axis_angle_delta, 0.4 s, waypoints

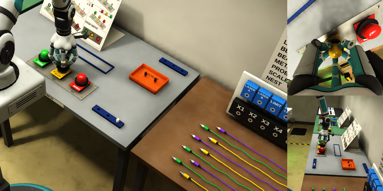R 485 178 72, -7 -3 -100, -98 -18 8, 31, tips 0 -24 146, 24 -7 146, 15 18 147, -13 19 146, -22 -7 146. Base. Camera -356 -773 1214, 59 36 -72, 63 -77 13

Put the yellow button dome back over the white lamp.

position: 0.0 -0.1 -1.0; rotation: -0.86 0.51 0.00 0.2; gripper: 1.6; thumb: 0.0 1.4 -0.6; index: -1.7 0.6 -0.9; middle: -1.3 -1.6 -1.1; ring: 1.1 -1.5 -0.9; little: 1.8 0.6 -0.9
